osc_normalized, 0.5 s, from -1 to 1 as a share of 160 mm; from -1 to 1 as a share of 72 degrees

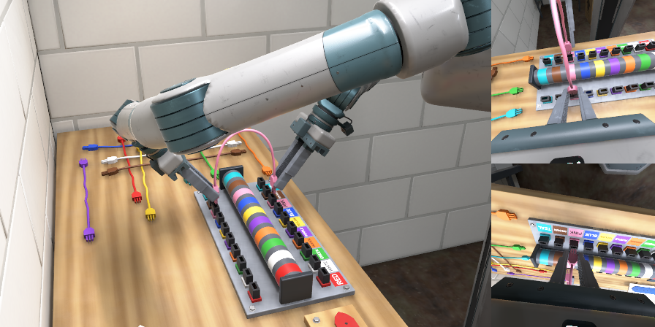R 427 31 80, 46 38 -81, -64 77 0, 23. L 556 137 80, -48 -40 -78, -64 77 0, 23. Base. Camera 69 1084 710, 34 -82 -46, -92 -38 -1

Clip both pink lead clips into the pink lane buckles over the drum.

[0.013, 0.004, -0.060, 0.000, 0.000, 0.000, 1.00, 0.008, -0.009, -0.057, 0.000, 0.000, 0.000, 0.99, 0.000, 0.000, 0.000]
